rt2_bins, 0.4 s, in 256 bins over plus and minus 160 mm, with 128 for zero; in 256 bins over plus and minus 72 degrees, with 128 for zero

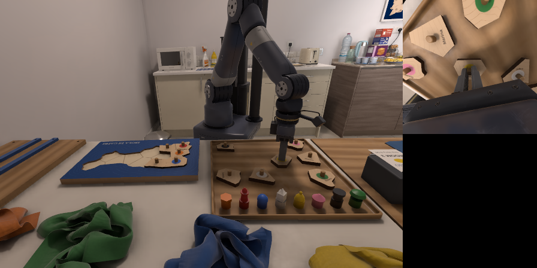R 324 346 832, 0 0 -100, 100 8 0, 11. Base. Camera 944 394 1170, -80 -45 -40, -47 88 -4

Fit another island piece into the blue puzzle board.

0 130 121 152 128 128 125 254 128 128 128
